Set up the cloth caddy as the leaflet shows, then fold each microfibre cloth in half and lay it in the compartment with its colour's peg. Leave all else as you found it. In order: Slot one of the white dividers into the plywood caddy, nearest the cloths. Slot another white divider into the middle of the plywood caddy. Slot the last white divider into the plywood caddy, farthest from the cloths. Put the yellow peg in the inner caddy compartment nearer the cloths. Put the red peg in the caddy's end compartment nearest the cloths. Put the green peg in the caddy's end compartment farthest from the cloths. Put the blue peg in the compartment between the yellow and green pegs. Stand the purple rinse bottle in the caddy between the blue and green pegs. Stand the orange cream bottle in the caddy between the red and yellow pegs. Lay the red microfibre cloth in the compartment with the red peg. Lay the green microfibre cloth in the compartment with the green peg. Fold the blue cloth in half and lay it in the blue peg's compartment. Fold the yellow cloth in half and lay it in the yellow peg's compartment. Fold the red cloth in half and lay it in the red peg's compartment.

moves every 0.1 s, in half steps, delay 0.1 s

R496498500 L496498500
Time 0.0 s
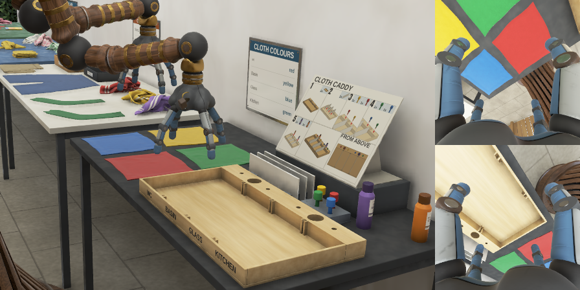C516 R486619663500600500444500583195t500390679i609500679m500609679r391500679e392562707 L440600787500600500556500417196t500610679i610500679m500390679r390500679e359536721

hold
R496498502 L496498502 B500499500
hold
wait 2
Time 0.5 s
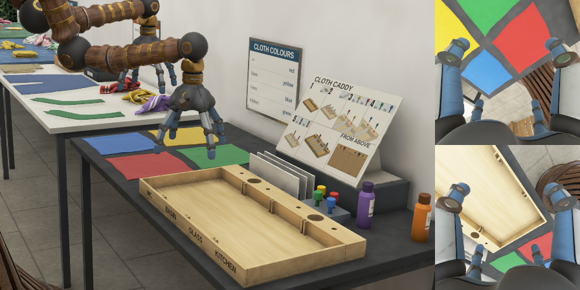C516 R486619663500600500444500583195t500390679i609500679m500609679r391500679e392562707 L440600787500600500556500417196t500610679i610500679m500390679r390500679e359536721

hold
hold
Le495512515
Le487530529
Le484536538
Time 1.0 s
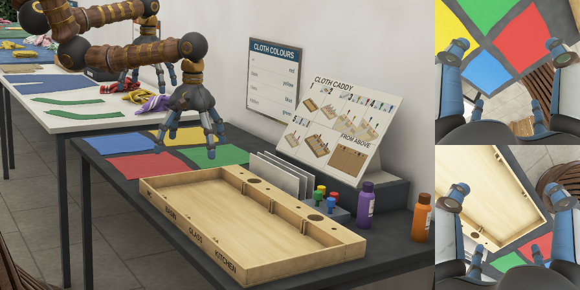C516 R486619663500600500444500583195t500390679i609500679m500609679r391500679e392562707 L440600787500600500556500417196t500610679i610500679m500390679r390500679e358538722

Le482534540
Le484532542
Le486530542
Le486528542
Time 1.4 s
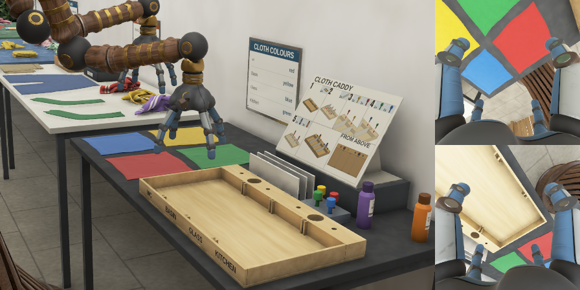C516 R486619663500600500444500583195t500390679i609500679m500609679r391500679e392562707 L440600787499600501556501417196t500610679i610500679m500390679r390500679e353546730

Le488524541
Le490522541
Le490520539
Le492518539
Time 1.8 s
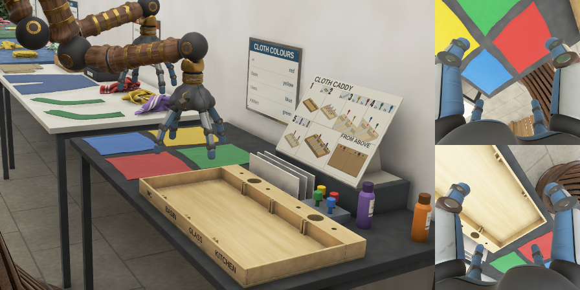C516 R486619663500600500444500583195t500390679i609500679m500609679r391500679e392562707 L440600787499600501556501417196t500610679i610500679m500390679r390500679e349552739

Le492516539
Le494514537
Le495512535
Le495510535
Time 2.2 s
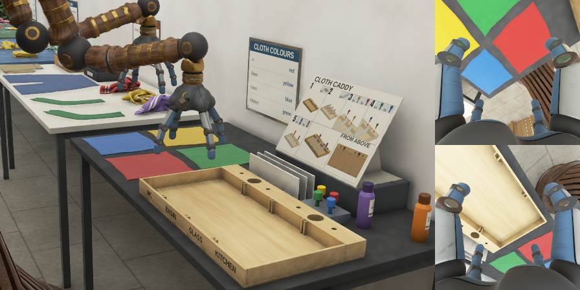C516 R486619663500600500444500583195t500390679i609500679m500609679r391500679e392562707 L440600787500600501556501417196t500610679i610500679m500390679r390500679e347556748

Le495508535
Le497508532
Le497508530
Le497506530
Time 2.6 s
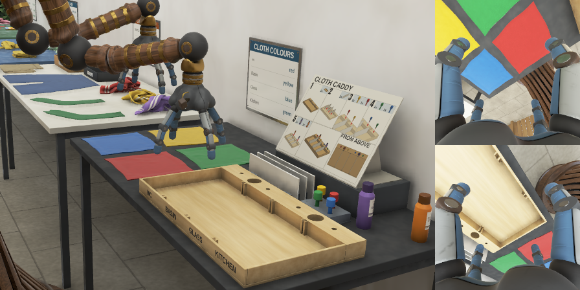C516 R486619663500600500444500583195t500390679i609500679m500609679r391500679e392562707 L440600787500600500556501417196t500610679i610500679m500390679r390500679e345559755

Le499504528
Le499504528
Le499504528
Le501502526
